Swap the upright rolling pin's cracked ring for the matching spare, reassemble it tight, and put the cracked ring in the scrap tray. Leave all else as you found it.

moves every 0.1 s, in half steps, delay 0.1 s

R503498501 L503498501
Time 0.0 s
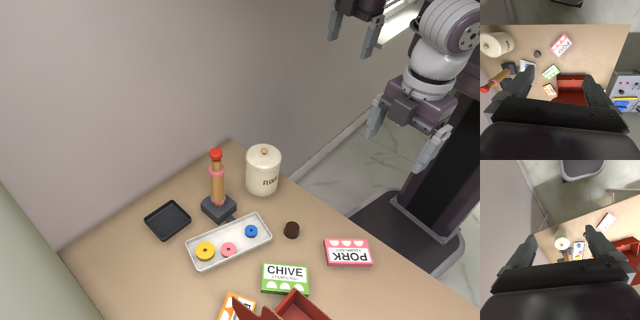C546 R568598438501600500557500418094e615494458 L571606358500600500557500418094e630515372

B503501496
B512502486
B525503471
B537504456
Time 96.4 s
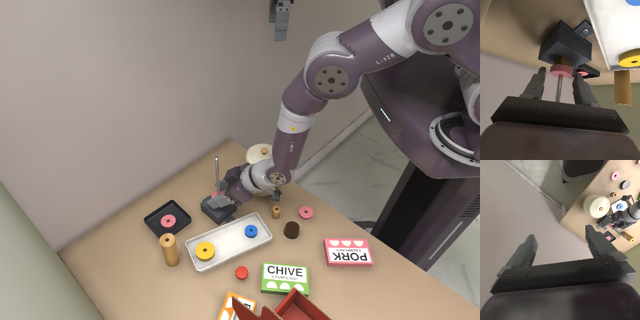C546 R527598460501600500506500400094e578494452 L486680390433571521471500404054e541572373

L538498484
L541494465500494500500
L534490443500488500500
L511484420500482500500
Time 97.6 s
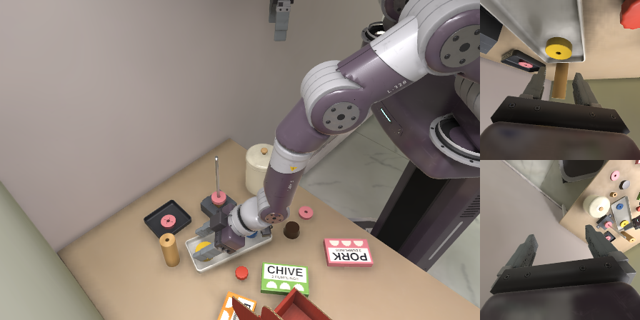C546 R527598460501600500506500400094e578494452 L478682353429571500501500400054e538574354

L463512496
L480500499
hold
L500498500
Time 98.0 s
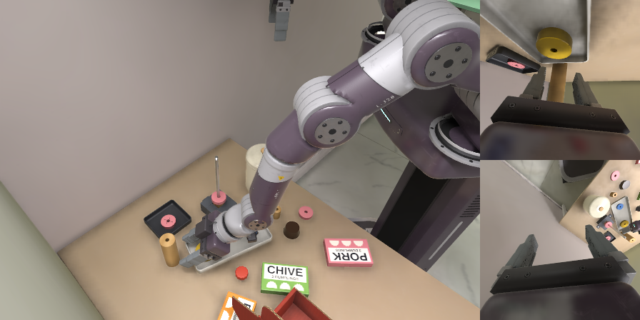C546 R527598460501600500506500400094e578494452 L470686351429571499502500400054e536580353

hold
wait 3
L487498499
L470498499
L457498497
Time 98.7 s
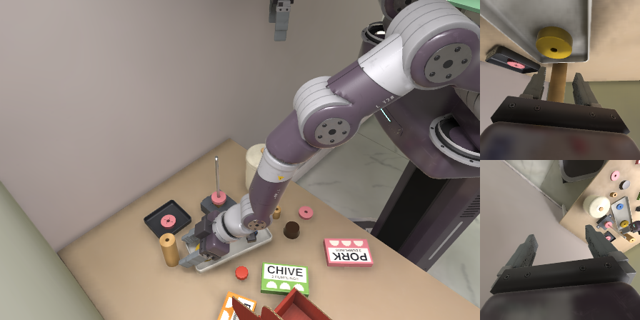C546 R527598460501600500506500400094e578494452 L469686351429571498502500400054e535580353

L453498498
L461498500
L476496500
L490496500
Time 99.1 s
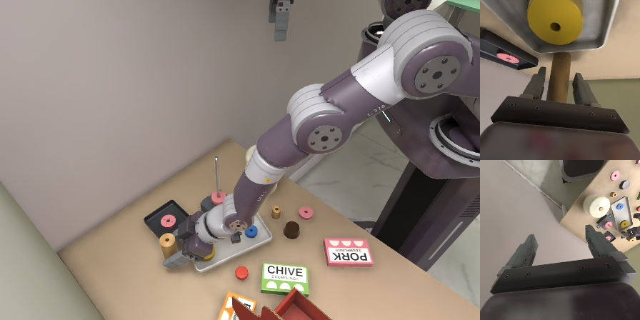C546 R527598460501600500506500400094e578494452 L459686351429571499502500400054e533584353

L497498499
L500498500
L500498500498500501476
hold
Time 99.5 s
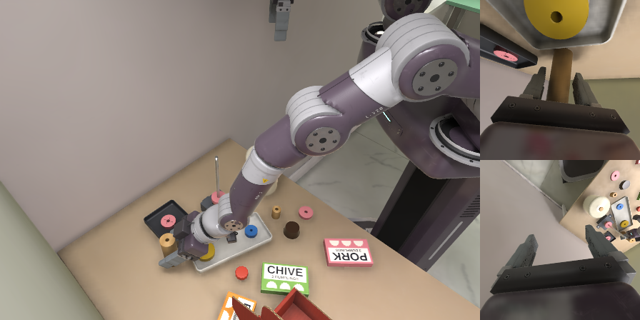C546 R527598460501600500506500400094e578494452 L458686351429571499502500400054e533584353

hold
hold
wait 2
L503478501
L504456502
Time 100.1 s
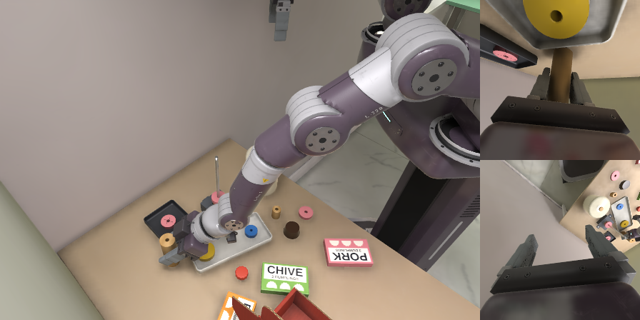C546 R527598460501600500506500400094e578494452 L458686351429570498502499400040e533585353

L503424505
L509404510500502500500
L513394520
L519394528500504500500
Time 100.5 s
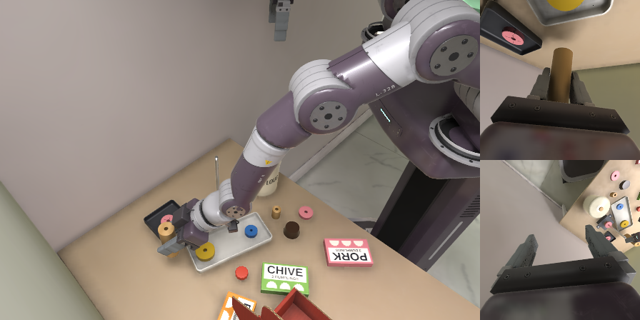C546 R527598460501600500506500400094e578494452 L458675352429570498502499400040e533571353

L525398536500508500500
L529402543500510500500
L536408550502512499500
L542414559502512499500
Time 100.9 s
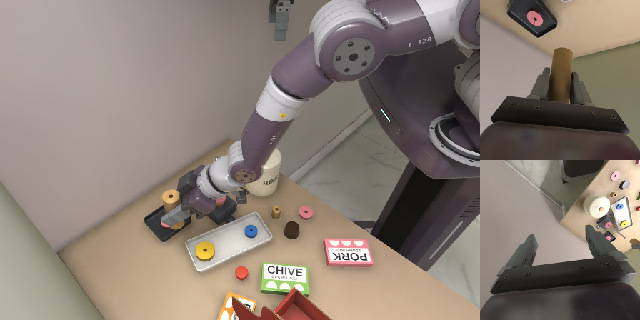C546 R527598460501600500506500400094e578494452 L464652359429570501497499400040e539550357

L546420565500514500500
L548426571500516500500
L553434575500520500500
L555444578502520499500
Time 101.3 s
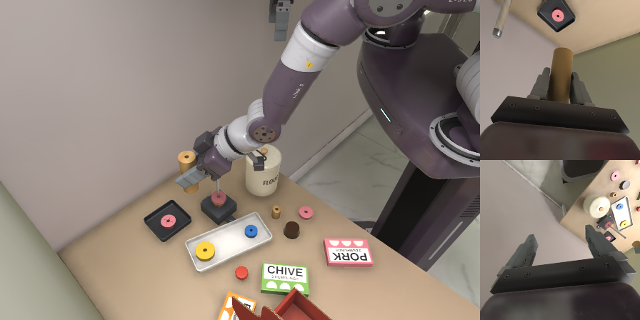C546 R527598460501600500506500400094e578494452 L472637370430571507489499401040e548534362

L554456577502520499500
L550470570500518500500
L534492547501514502500
L517508525
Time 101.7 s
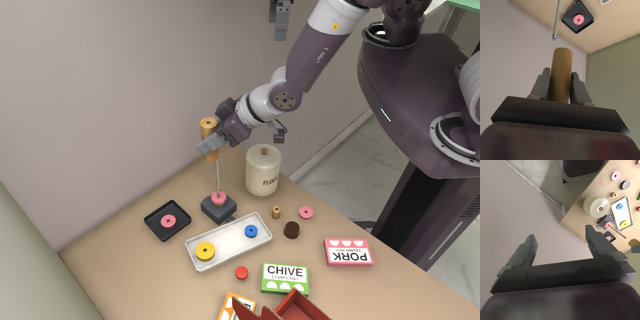C546 R527598460501600500506500400094e577494452 L483627386432571517476499403040e557525367

L506516508
L503514501
L503508501500502500500
hold
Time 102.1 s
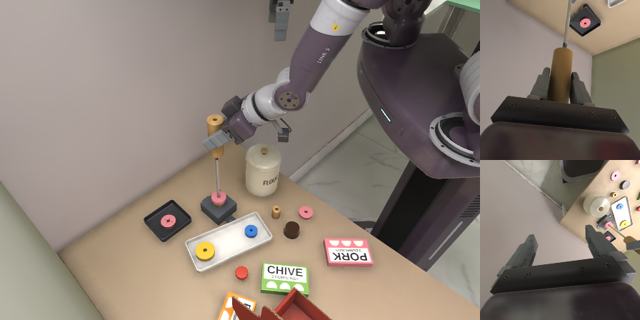C546 R527598460501600500506500400094e577494452 L486629391432571520471500404040e557527369

L502498499500500500500
hold
hold
hold
L502500499
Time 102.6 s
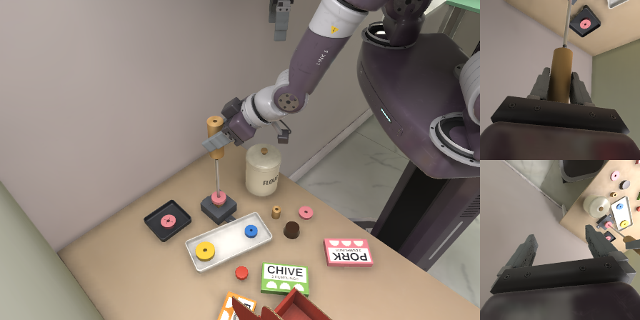C546 R527598460501600500506500400094e577494452 L486630391432571520471500404040e556527369

L502504499
L500508500
L500508500
L502508499
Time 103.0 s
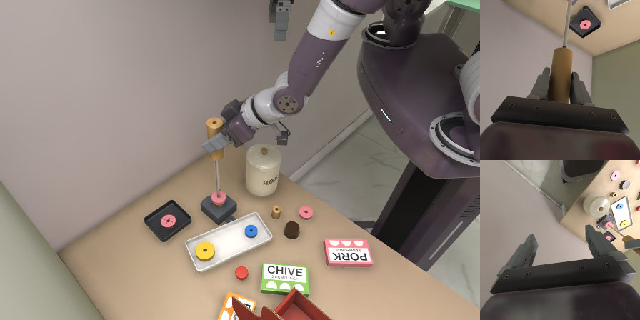C546 R527598460501600500506500400094e577494452 L486631391432571520471500404040e555528369

L503506498
L503504498
L502502499
L502502499
